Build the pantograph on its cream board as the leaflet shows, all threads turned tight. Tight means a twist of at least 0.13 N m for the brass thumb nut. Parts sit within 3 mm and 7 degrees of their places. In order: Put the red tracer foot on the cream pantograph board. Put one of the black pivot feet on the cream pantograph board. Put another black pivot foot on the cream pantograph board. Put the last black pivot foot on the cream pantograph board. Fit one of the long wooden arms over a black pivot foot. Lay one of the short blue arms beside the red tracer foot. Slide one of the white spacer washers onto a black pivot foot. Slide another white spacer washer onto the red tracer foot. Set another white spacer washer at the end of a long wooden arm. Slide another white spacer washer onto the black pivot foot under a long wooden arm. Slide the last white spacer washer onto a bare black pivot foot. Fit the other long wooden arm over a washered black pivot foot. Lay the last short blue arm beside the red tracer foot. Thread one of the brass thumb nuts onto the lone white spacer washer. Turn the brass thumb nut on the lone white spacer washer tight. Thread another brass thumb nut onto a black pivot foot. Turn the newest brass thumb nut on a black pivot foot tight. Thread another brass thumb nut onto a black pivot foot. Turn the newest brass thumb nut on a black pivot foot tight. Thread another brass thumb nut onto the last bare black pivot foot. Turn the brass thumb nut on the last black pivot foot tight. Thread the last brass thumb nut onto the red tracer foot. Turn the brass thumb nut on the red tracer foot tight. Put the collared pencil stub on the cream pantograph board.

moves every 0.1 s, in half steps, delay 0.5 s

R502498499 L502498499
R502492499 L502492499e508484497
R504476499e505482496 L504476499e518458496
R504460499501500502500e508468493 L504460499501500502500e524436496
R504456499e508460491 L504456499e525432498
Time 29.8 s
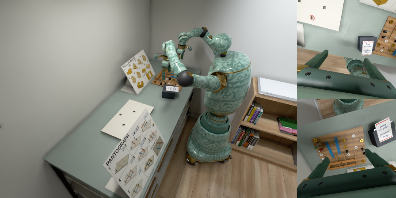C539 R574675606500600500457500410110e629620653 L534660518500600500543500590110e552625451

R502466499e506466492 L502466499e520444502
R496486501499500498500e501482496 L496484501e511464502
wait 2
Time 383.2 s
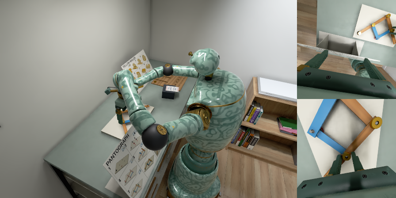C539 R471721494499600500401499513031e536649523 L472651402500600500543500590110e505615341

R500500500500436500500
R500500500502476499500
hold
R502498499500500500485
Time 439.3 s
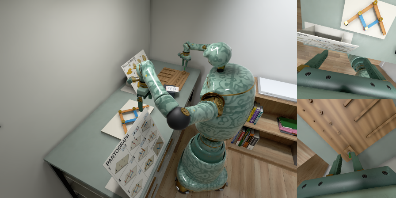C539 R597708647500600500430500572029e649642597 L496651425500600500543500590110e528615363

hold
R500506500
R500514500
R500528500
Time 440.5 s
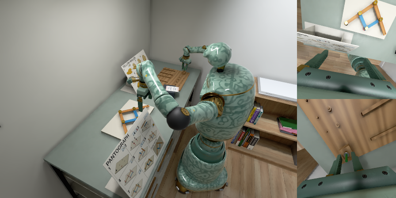C539 R598721649501600500424500565029e645644598 L496651425500600500543500590110e528615363

R502498499500500500471
hold
hold
hold
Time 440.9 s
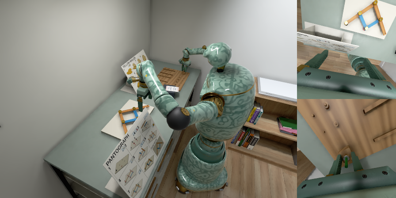C539 R598724649501600500424500565029e644645598 L496651425500600500543500590110e528615363

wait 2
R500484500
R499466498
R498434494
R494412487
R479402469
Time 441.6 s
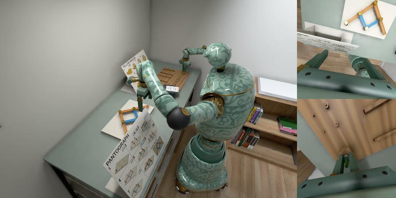C539 R598724649501600500424500565016e644645598 L496651425500600500543500590110e528615363

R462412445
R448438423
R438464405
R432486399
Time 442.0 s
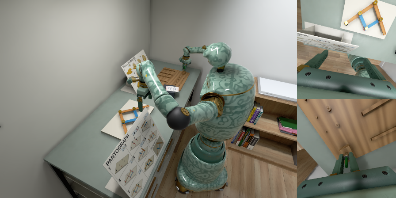C539 R598714649500600501424500565018e648642597 L496651425500600500543500590110e528615363

R431496397e477486506
R429500397
R431500397
R431502397
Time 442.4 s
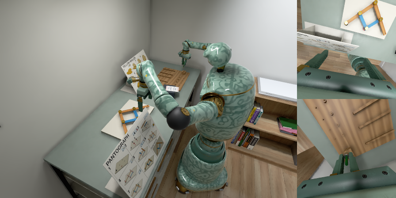C539 R589698636500600501424500565016e650640597 L496651425500600500543500590110e528615363

R430500395
R430500395
R431500397e427482497
R431500397
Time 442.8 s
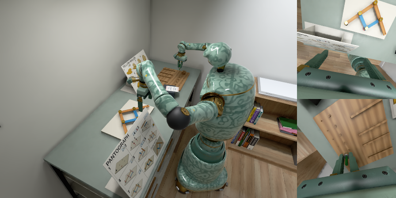C539 R575697616501600501424500565016e644637598 L496651425500600500543500590110e528614363

R431500397
R433502396
R431500397
R432498399
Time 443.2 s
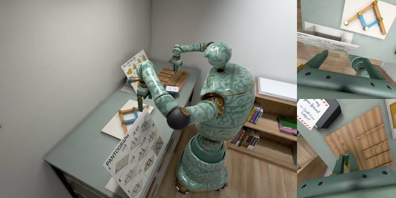C539 R560698594501600501424500565016e630635598 L496651425500600500543500590110e528614363

R431500397
R431502397
R432504399
R432512399
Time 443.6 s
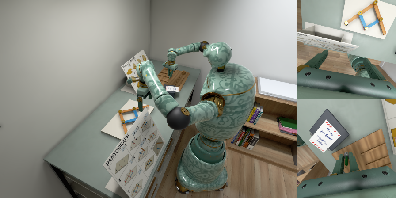C539 R546698573500600501424500565016e612633594 L496651425500600500543500590110e528614363

R432520399
R432530399
R432534399
R432536399
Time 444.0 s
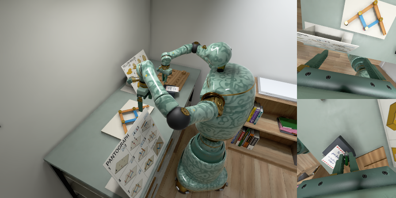C539 R532698552501600500424500565016e592633585 L496651425500600500543500590110e528614363

R432536399
R434534404
R441532412
R455522435
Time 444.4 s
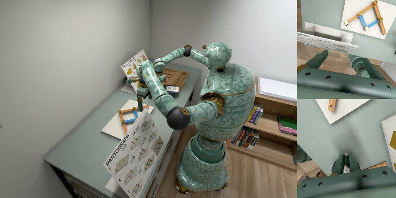C539 R517703531501600500424501565016e574637570 L496651425500600500543500590110e528614363

R471514459
R487506481
hold
hold
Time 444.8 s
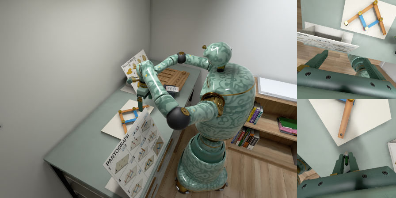C539 R503710511501600500424501565016e561643548 L496651424500600500543500590110e528614363

hold
R499500498
R497502497
R497506497
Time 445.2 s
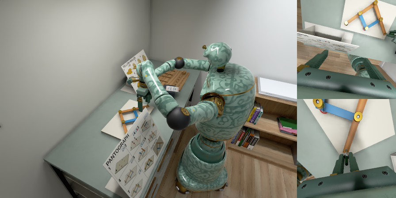C539 R498713503500600500424500565016e559645541 L496651425500600500543500590110e528614363

R500508500
R502512499
R502516499
R502522499
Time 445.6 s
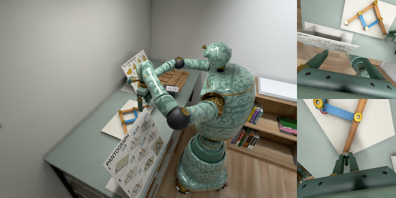C539 R498713503500600500424500565016e558645541 L496651425500600500543500590110e528614363

R500524500
R500524500501500502500
R500522500
R500516500
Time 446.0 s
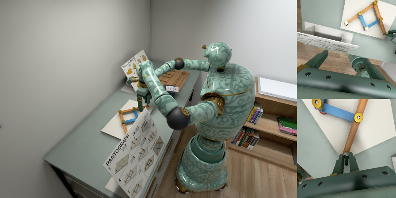C539 R498715502500600500424500565016e558646540 L496651425500600500543500590110e528614363

R501514502
hold
hold
R501504502
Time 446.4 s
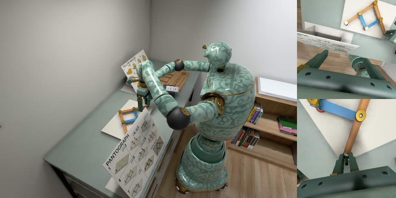C539 R498720502499600500424499565016e558649540 L496651425500600500543500590110e528614363

R501496502
hold
hold
R502502499
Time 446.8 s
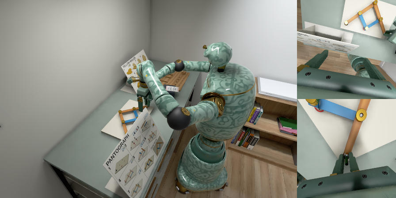C539 R498720502499600500424499565016e558649540 L496651424500600500543500590110e528614363

R502508499
R502510499
R500512500
hold
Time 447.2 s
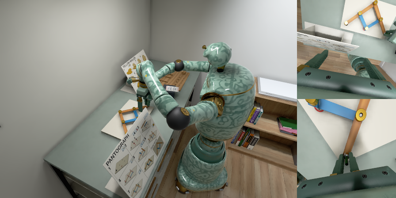C539 R498720503499600500424499565016e558649540 L496651424500600500543500590110e528614363

hold
R500504500
R502498499
R502496499
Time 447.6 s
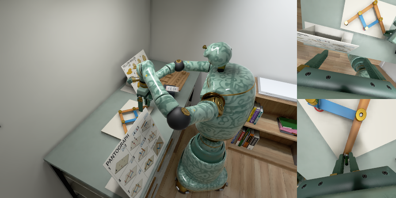C539 R498720503499600500424499565016e558649540 L496651424500600500543500590110e528614363

hold
R499502498
R499508498
R500510500
R501512502
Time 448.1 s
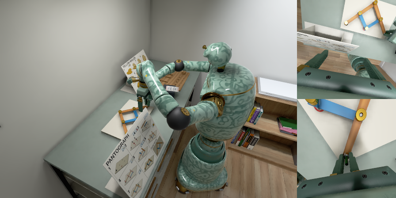C539 R498720503499600500424499565016e558649540 L496651425500600500543500590110e528614363

hold
hold
R503504501
R503498501
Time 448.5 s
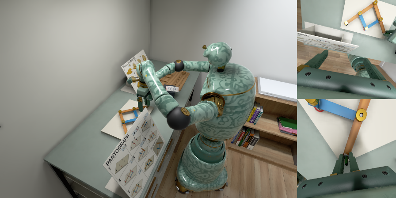C539 R498720502499600500424499565016e558649539 L496651425500600500543500590110e528614363

R501496502
hold
R500502500
R500508500
R500510500
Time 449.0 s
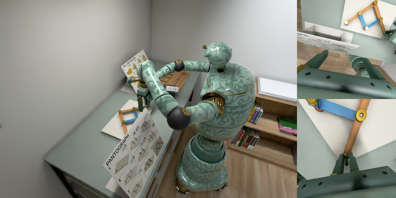C539 R498720502499600500424499565016e558649540 L496651424500600500543500590110e528614363

R502512499
hold
hold
R502502499
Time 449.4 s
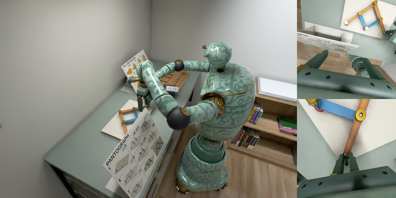C539 R498721503499600500424499565016e558649540 L496651424500600500543500590110e528614363

R502492499
R502478499
R502466499
R502464499
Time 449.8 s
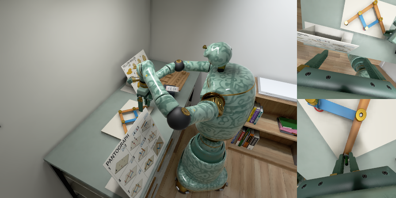C539 R498721503499600500424499565016e558649540 L496651424500600500543500590110e528614363

R500466500
R500478500
hold
hold
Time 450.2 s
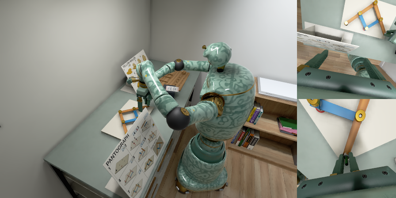C539 R498717502499600500424499565016e558647540 L496651424500600500543500590110e528614363

hold
R503502501
R503506501
R503512501
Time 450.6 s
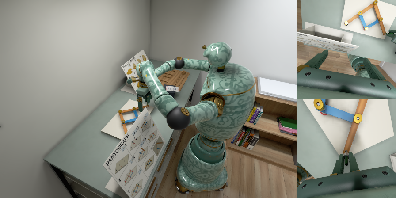C539 R498712502499600500424499565016e558644541 L496651424500600500543500590110e528614363

R500516500
R500520500
R500524500
R502524499
R502522499
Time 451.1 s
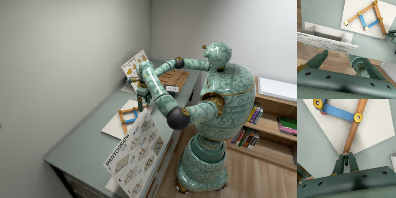C539 R498714503499600500424499565016e559645541 L496651425500600500543500590110e528614363

R500516500500500500500
R500510500
hold
hold
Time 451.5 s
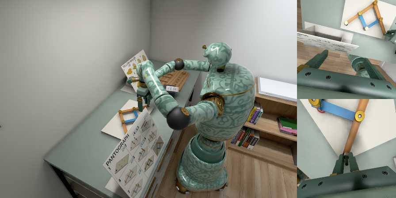C539 R498719503499600500424499565016e558648540 L496651424500600500543500590110e528614363

hold
R502504499499500498514
hold
R500504500
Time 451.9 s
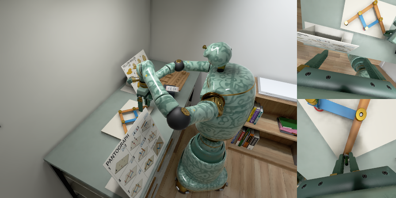C539 R498721503499600500424499565016e558649540 L496651424500600500543500590110e528614363

hold
R502490499
R502478499
R501454502
R501424502
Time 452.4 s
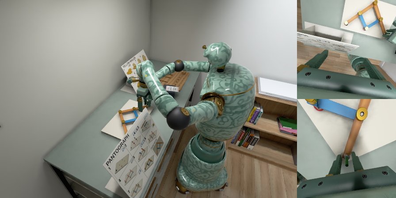C539 R498721503500600500424500565030e558650539 L496651424500600500543500590110e528614363

R511402494
R525392487
R545398478500500500500
R566412469
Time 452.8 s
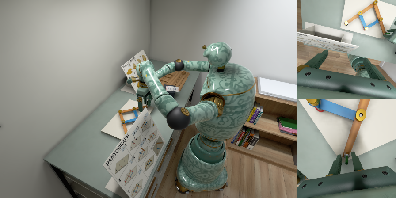C539 R498717503500600500424500565030e558647540 L496651424500600500543500590110e528614363

R568438470
R553466476
R531486485e503500509
R513496494e499506503
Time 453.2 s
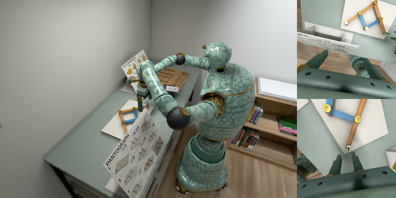C539 R502696500499600500424500565030e560633544 L496651424500600500543500590110e528614363

R504500499
hold
hold
hold
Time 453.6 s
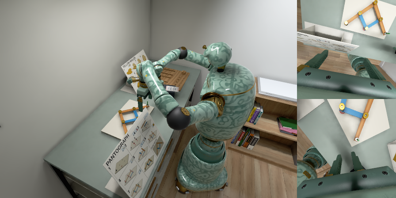C539 R513687495499600500424499565030e563627548 L496651424500600500543500590110e528614363

hold
hold
hold
hold
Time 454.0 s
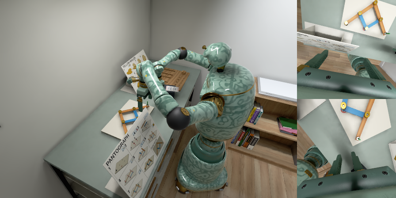C539 R514687495500600500424500565030e563628548 L496651424500600500543500590110e528615363

hold
hold
hold
hold
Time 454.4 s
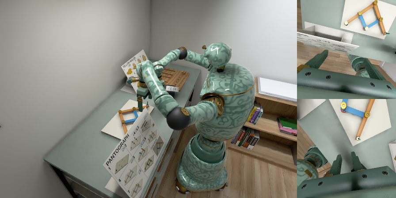C539 R513687495500600500424500565030e563628548 L496651424500600500543500590110e528615363

hold
hold
hold
hold
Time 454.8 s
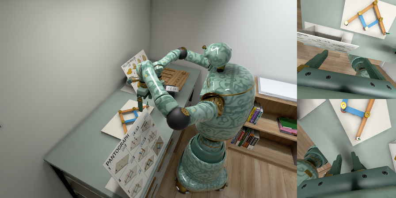C539 R513687495500600500424500565030e563628548 L496651425500600500543500590110e528615363

done
